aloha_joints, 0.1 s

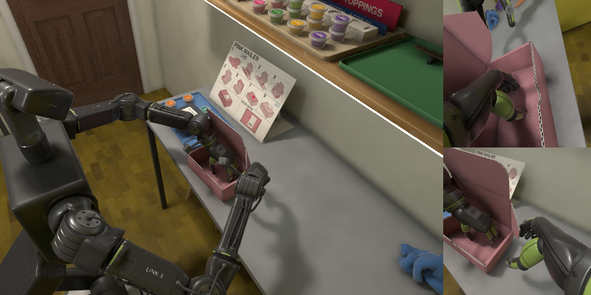R joints 55 47 -47 98 74 -56 28, 557 -147 920, 0 47 -88, 94 29 16, 63, tips 15 8 124, 20 88 125, 4 85 125, -13 86 121, -27 88 109. L joints 72 22 -80 78 78 -54 -9, 548 -10 817, 0 1 -100, -47 88 0, 51, tips 15 -13 124, 21 -79 125, 4 -80 125, -13 -81 121, -27 -83 109. Torso joints 347. Base. Camera 89 -751 1775, 38 62 -68, 85 -52 0
[1.264, 0.378, -1.390, 1.365, 1.369, -0.938, -0.155, 0.53, 0.015, -0.013, 0.124, 0.021, -0.079, 0.125, 0.004, -0.080, 0.125, -0.013, -0.081, 0.121, -0.027, -0.083, 0.109, 0.956, 0.823, -0.813, 1.712, 1.290, -0.971, 0.480, 0.66, 0.015, 0.008, 0.124, 0.020, 0.088, 0.125, 0.004, 0.085, 0.125, -0.013, 0.086, 0.121, -0.027, 0.088, 0.109, 0.347, 0.000, 0.000, 0.000]

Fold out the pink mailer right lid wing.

[1.255, 0.363, -1.408, 1.339, 1.361, -0.944, -0.156, 0.63, 0.015, -0.014, 0.124, 0.020, -0.091, 0.125, 0.004, -0.085, 0.127, -0.013, -0.081, 0.121, -0.028, -0.083, 0.109, 0.963, 0.794, -0.828, 1.756, 1.238, -0.986, 0.554, 0.64, 0.015, 0.008, 0.124, 0.021, 0.084, 0.125, 0.004, 0.085, 0.125, -0.013, 0.086, 0.122, -0.027, 0.088, 0.109, 0.347, 0.000, 0.000, 0.000]
